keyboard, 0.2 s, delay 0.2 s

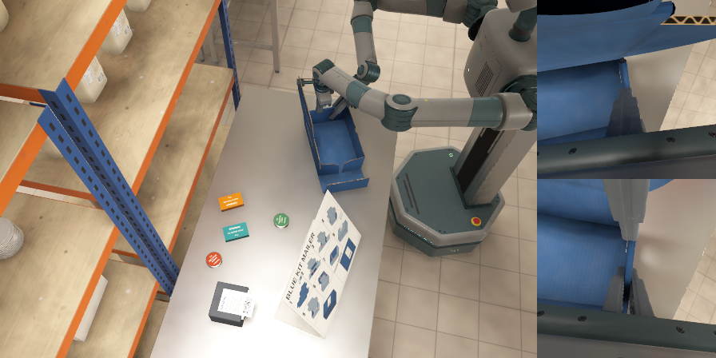R 189 1582 1260, -50 86 -8, -17 0 99, 9. L 135 1528 1245, -2 99 13, -17 -14 98, 0. Base. Camera 1626, -4 86 51, 100 5 0

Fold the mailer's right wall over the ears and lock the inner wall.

R> x3 L> r12
